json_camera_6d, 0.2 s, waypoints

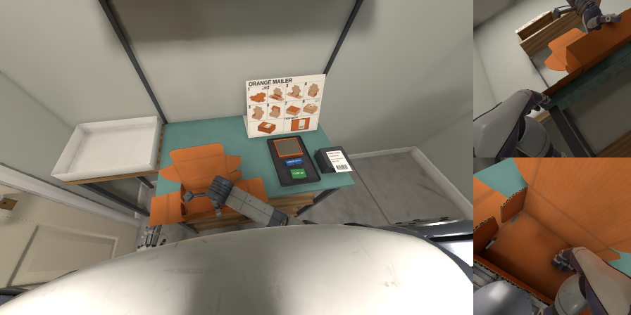R -80 207 678, 2 83 56, -18 -54 82, 81, tips 16 -2 124, 21 95 125, 4 94 125, -12 97 121, -28 97 106. L -342 345 717, 5 -49 87, -3 87 49, 96, tips 15 13 123, 22 -105 124, 4 -106 125, -13 -107 121, -27 -101 104. Base. Head -9 57. Camera 1567, 0 -54 -84
{"right": {"position": [-0.080, 0.207, 0.678], "rotation": [-0.983, 0.120, -0.137, -0.180, -0.544, 0.819], "gripper": 0.081, "thumb": [0.016, -0.002, 0.124], "index": [0.021, 0.095, 0.125], "middle": [0.004, 0.094, 0.125], "ring": [-0.012, 0.097, 0.121], "little": [-0.028, 0.097, 0.106]}, "left": {"position": [-0.342, 0.345, 0.717], "rotation": [0.998, 0.048, -0.030, -0.027, 0.871, 0.491], "gripper": 0.096, "thumb": [0.015, 0.013, 0.123], "index": [0.022, -0.105, 0.124], "middle": [0.004, -0.106, 0.125], "ring": [-0.013, -0.107, 0.121], "little": [-0.027, -0.101, 0.104]}, "base": [0.000, 0.000, 0.000], "head": [-0.151, 1.001]}

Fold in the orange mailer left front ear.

{"right": {"position": [-0.077, 0.217, 0.684], "rotation": [-0.983, 0.122, -0.135, -0.179, -0.502, 0.846], "gripper": 0.088, "thumb": [0.016, -0.002, 0.124], "index": [0.022, 0.100, 0.125], "middle": [0.004, 0.104, 0.126], "ring": [-0.012, 0.097, 0.121], "little": [-0.028, 0.098, 0.106]}, "left": {"position": [-0.342, 0.345, 0.717], "rotation": [0.998, 0.047, -0.030, -0.026, 0.872, 0.489], "gripper": 0.096, "thumb": [0.015, 0.013, 0.123], "index": [0.021, -0.105, 0.124], "middle": [0.004, -0.106, 0.125], "ring": [-0.013, -0.107, 0.121], "little": [-0.028, -0.104, 0.102]}, "base": [0.000, 0.000, 0.000], "head": [-0.150, 1.000]}
